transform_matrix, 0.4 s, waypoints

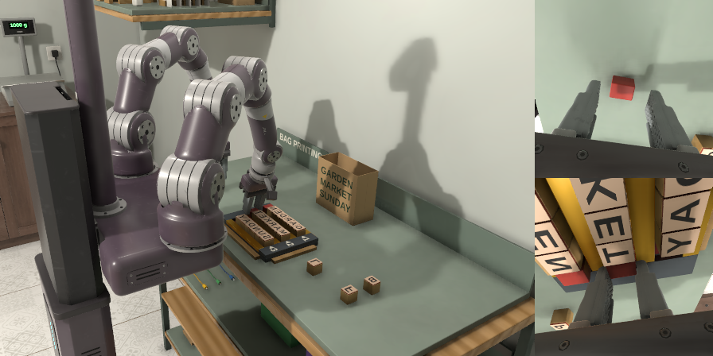R 390 152 864, -1 35 -94, -100 -2 1, 28. L 385 390 875, 0 -1 -100, 99 -10 0, 52. Base. Camera -261 -966 1526, 49 78 -40, 85 -53 2
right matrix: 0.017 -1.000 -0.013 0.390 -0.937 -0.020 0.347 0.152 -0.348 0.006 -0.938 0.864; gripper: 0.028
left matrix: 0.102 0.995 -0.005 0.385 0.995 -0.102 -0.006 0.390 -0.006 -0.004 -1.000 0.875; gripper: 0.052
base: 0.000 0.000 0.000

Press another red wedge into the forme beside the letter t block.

right matrix: 0.017 -1.000 -0.016 0.390 -0.936 -0.022 0.350 0.151 -0.351 0.009 -0.936 0.866; gripper: 0.019
left matrix: 0.111 0.994 0.003 0.383 0.994 -0.111 -0.005 0.390 -0.005 0.003 -1.000 0.855; gripper: 0.044
